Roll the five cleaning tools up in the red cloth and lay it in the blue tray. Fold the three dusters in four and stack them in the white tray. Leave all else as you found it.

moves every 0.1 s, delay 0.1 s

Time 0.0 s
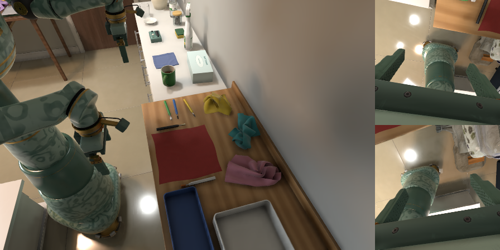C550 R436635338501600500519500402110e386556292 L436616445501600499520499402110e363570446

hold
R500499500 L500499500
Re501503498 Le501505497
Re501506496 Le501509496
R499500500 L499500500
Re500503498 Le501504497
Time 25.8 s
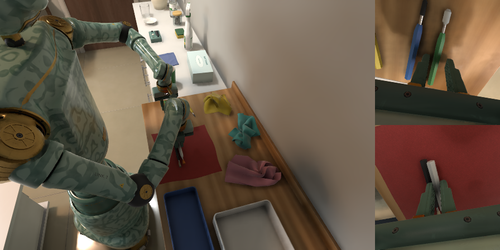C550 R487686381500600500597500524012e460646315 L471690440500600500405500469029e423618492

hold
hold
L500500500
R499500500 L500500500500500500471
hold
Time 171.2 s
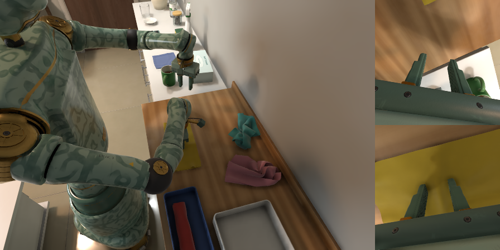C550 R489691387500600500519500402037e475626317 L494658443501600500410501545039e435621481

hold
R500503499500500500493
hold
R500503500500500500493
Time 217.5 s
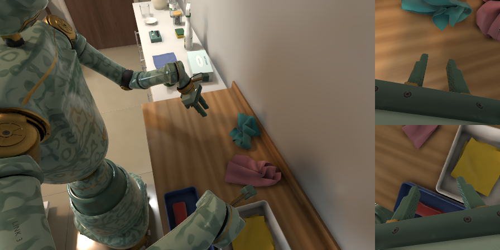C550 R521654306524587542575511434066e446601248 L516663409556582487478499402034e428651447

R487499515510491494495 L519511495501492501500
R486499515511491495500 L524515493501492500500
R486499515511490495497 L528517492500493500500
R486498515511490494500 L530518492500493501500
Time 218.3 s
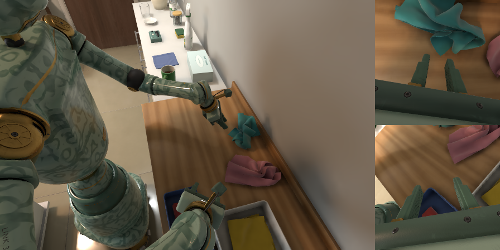C550 R509653319521565573592513462055e437601243 L539677402554584501502500400027e442640433

R486498514511491494495 L517514497500493500500
R485498514511491494500 L512511498500495500500
R485497514511490494500 L509510499
R485497514510490494500 L508509500
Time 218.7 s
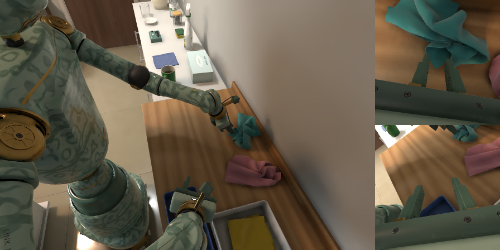C550 R503652326515551585597509477050e436603243 L546684401553584505510500401027e448630424

R485498515510490494495 L507508499
R484498515511490494500e499516503 L504508498500501500500
R486498512510491495500e496523504 L502506501e507473478
R491499507506495497500e496517503 L501502503501500499500e505478483
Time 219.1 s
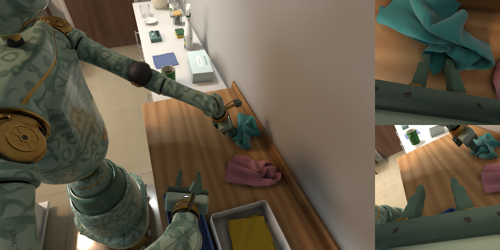C550 R496651332506535593600502493045e435608244 L548688400553585505509500400027e452621417

Re498506501 Le501491493
hold
hold
L499500500
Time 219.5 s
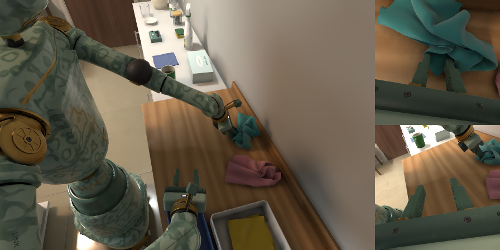C550 R495651333504532595600500496045e434612244 L549688401554584506510501400027e453615412

L499502500499500500500
L498504499
L498505501
L498503500
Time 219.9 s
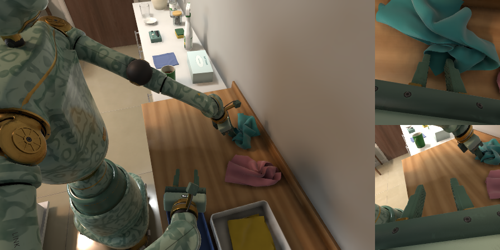C550 R495651333504532595600500496045e434612244 L548689401554584505510500400027e453616412

hold
hold
hold
L499502501500500501494e498513510
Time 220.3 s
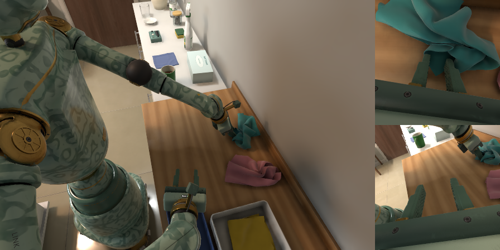C550 R495651333504532595600500496045e434612244 L548689401554584505510500400027e453616412

hold
hold
hold
L498502501500499500495
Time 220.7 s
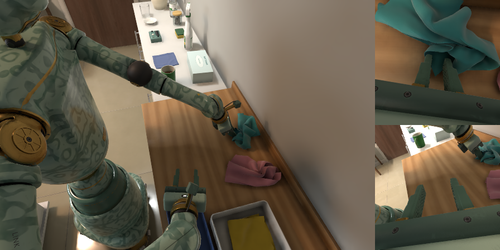C550 R495651333504532595600500496045e434612244 L548689401554584505509500400021e452619415

hold
Le499500500
hold
hold
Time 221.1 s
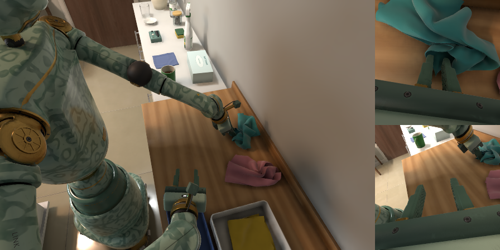C550 R495651333504532595600500496045e434612244 L548689401554584505510500401016e452619415

hold
L499502501501500501495
hold
hold
L498502501
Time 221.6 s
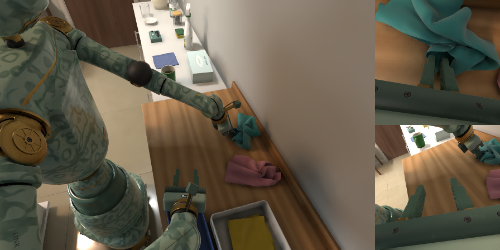C550 R495651333504532595600500496045e434612244 L548689401554584506510500401011e452619415

L498502501500500500497e499500501
L498502501500500500504
hold
hold
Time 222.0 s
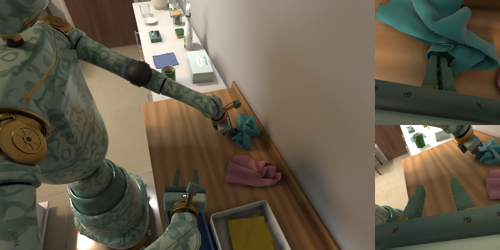C550 R495651333504532595600500496045e434612244 L548689401554584506510500401005e452619415

L499502501500500500495
hold
hold
hold
hold
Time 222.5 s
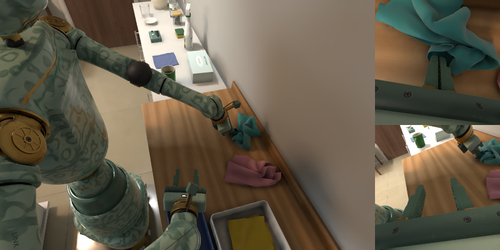C550 R495651333504532595600500496045e434612244 L548689401554584506510500401002e452619415

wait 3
L496495500499500501500
L492490500499500502500
L490485502
L489481501500500501500
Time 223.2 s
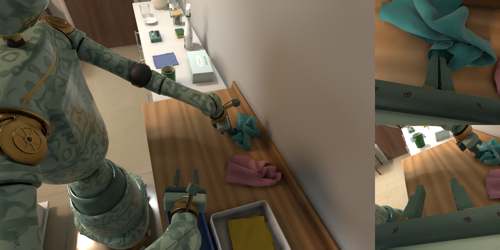C550 R495651333504532595600500496045e434612244 L546686401553585505510500401002e450626422

L488479501500500502500
L488477502
L487474502498497503500
L486472503495493504500e499502507
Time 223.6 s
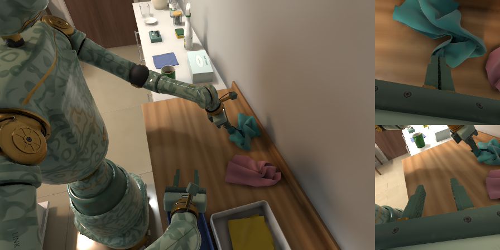C550 R495651333504532595600500496045e434612244 L541677402551586505510499401002e447633429

L486468502494491505500e501499504
L485465502494491506500
L484462502493491506500
L484460502493490506500
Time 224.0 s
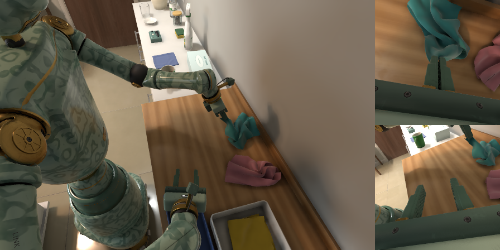C550 R495651333504532595600500496045e434612244 L535663402544590502523491403002e447633431

L484459502494490506500
L484458502494490506500
L484460502494490506500e506488489
L484461501494490506500e508485495
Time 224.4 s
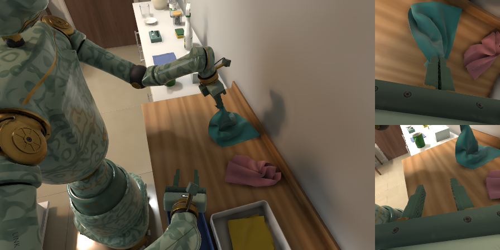C550 R495651333504532595600500496045e434612244 L528645403537593499538484409002e448631427

L484464501494491505500e508485496
L485469501494492505500e508485503
L486472500494492505500e511479528
L485472500493491505500e513470547
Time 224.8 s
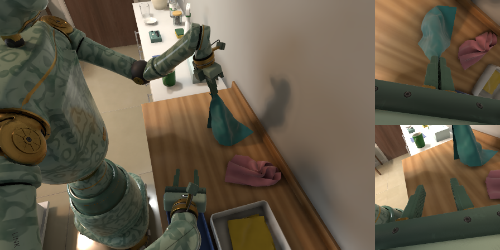C550 R495651333504532595600500496045e434612244 L521630403530595494550479416002e451626426

L482474501493490506500e510464551
L480474501492490507500e507461545
L480474500492490507500e503461539
L480474499492491507500e500461534
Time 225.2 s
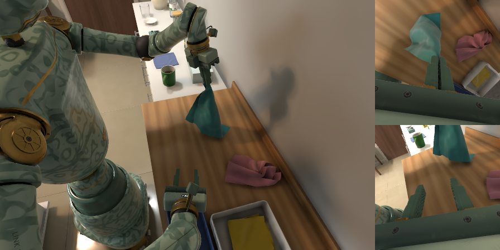C550 R495651333504532595600500496045e434612244 L513619404524596489564476427002e456611446

L480474499492491507500e498463528
L480475500492490506500e496465525
L481476499493490506500e493467523
L481478499493490506500e493470519
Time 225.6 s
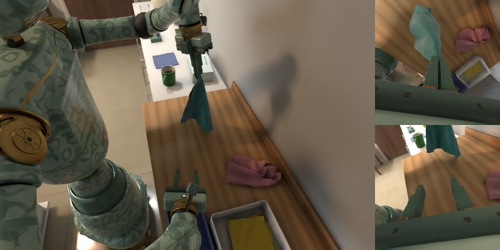C550 R495651333504532595600500496045e434612244 L505608403518597482576475439002e455595459

L483480499492490506500e492475517
L485483499492490506500e491478516
L486485500493491506500e491480514
L488488500493491506500e491484513
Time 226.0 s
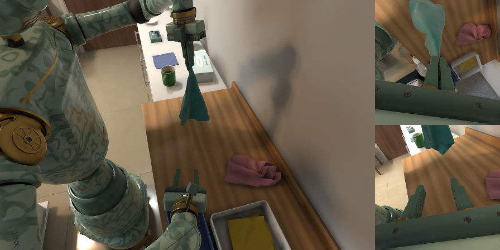C550 R495651333504532595600500496045e434612244 L498601403513596474585476454002e452584466

L491491499493491505500e492486511
L492494500495493504500e493492510
L493495501497495503500e494494508
L494496501497496502500e495492506
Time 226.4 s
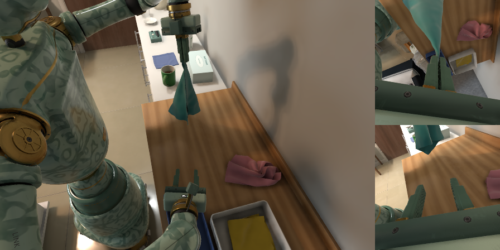C550 R495651333504532595600500496045e434612244 L493597403509594466592479467002e448578472

L494496501497496502500e494493507
L494497500497496502500e495495506
L496497500497496503500e496494504
L498498501497496503500e496494504
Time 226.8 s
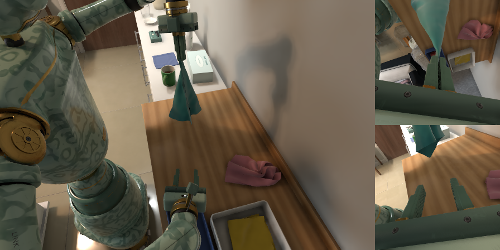C550 R495651333504532595600500496045e434612245 L491596403508592463595481474002e445575475

L498498501497497502500
hold
L499499500500499500500
hold
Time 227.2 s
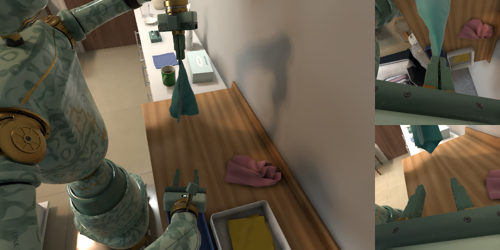C550 R495651333504532595600500496045e434612245 L491595403507592461596482477002e445574476

hold
hold
hold
hold
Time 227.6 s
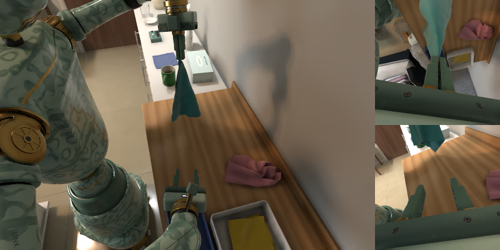C550 R495651333504532595600500496045e434612245 L491595403508592461596482477002e445574476

hold
hold
hold
hold
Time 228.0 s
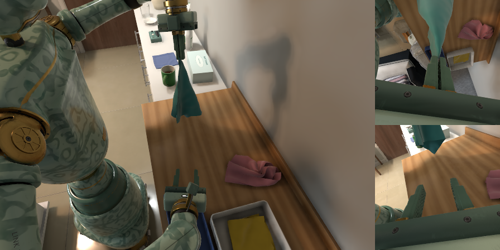C550 R495651333504532595600500496045e434612245 L491595403508592461596482477002e445574476

hold
hold
hold
hold
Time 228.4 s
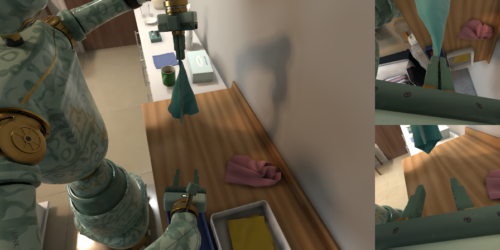C550 R495651333504532595600500496045e434612245 L491595403508592461596482477002e445574476

hold
hold
hold
hold
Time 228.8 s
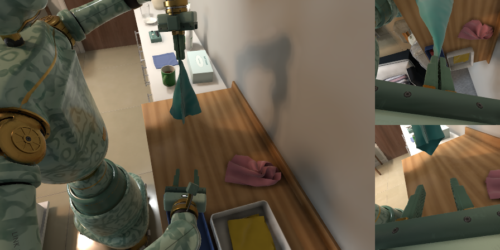C550 R495651333504532595600500496045e434612245 L491595403508592461596482477002e445574476

hold
hold
hold
hold
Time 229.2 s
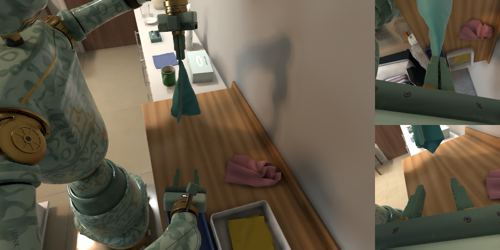C550 R495651333504532595600500496045e434612245 L491595403508592461596482477002e445574476

hold
hold
hold
hold
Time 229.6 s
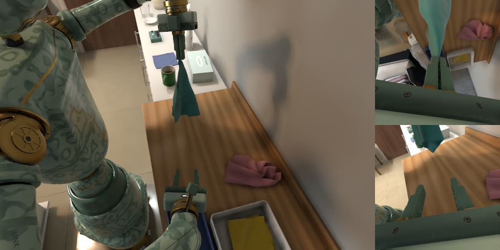C550 R495651333504532595600500496045e434612245 L491595403508592461596482477002e445574476

hold
hold
hold
hold
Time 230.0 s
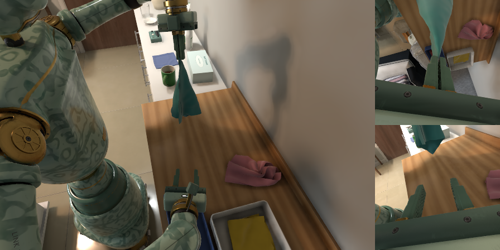C550 R495651333504532595600500496045e434612245 L491595403508592461596482477002e445574476

hold
hold
hold
hold
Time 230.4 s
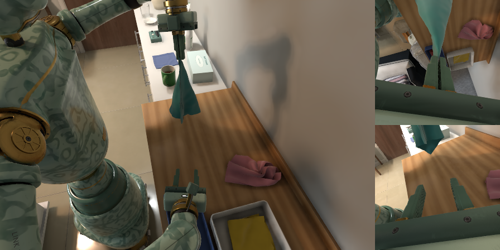C550 R495651333504532595600500496045e434612245 L491595403508592461596482477002e445574476

hold
hold
hold
hold
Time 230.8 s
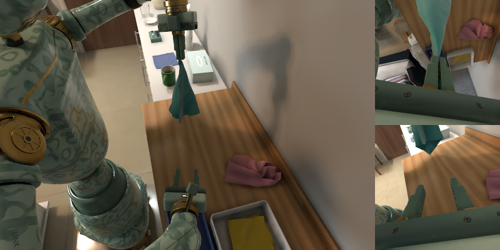C550 R495651333504532595600500496045e434612245 L491595403508592461596482477002e445574476

hold
hold
hold
hold
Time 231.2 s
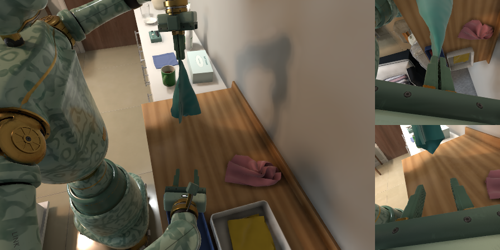C550 R495651333504532595600500496045e434612245 L491595403508592461596482477002e445574476

hold
hold
hold
hold
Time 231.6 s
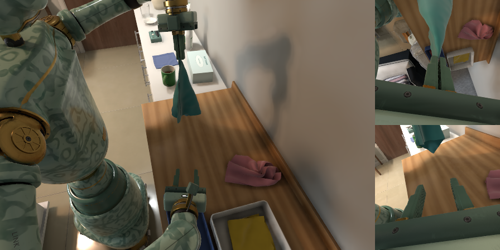C550 R495651333504532595600500496045e434612245 L491595403508592461596482477002e445574476

hold
hold
hold
hold
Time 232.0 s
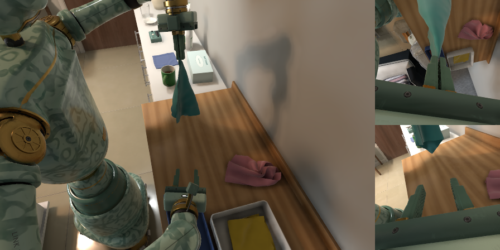C550 R495651333504532595600500496045e434612245 L491595403508592461596482477002e445574476

hold
hold
hold
hold
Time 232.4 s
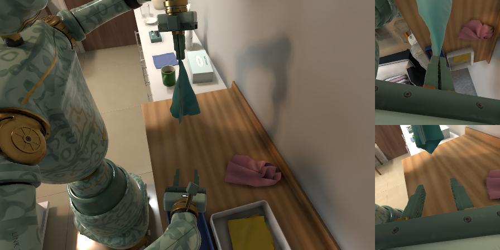C550 R495651333504532595600500496045e434612245 L491595403508592461596482477002e445574476

hold
hold
hold
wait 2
R498499507502500500500
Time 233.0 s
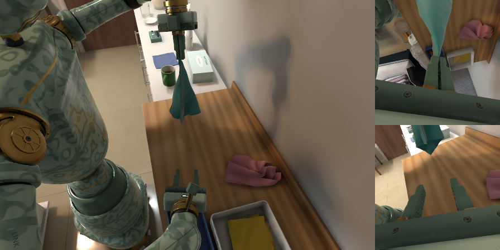C550 R495651333504532595600500496045e434612245 L491595403508592461596482477002e445574476

R497499515504500500497e499515504
R497499521505501500500e499521507
R497498525505501499500e499523509
R496497530507501499500e499529513
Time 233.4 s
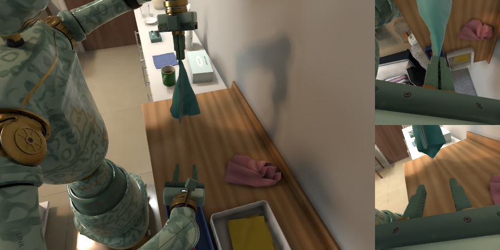C550 R494650340505527596600500495042e434620247 L491595403508592461596482477002e445574476

R495498535508502500500e498535517
R495498538509502500500e497539522
R494497540510502499496e498537525
R494498538509502499500e500531525
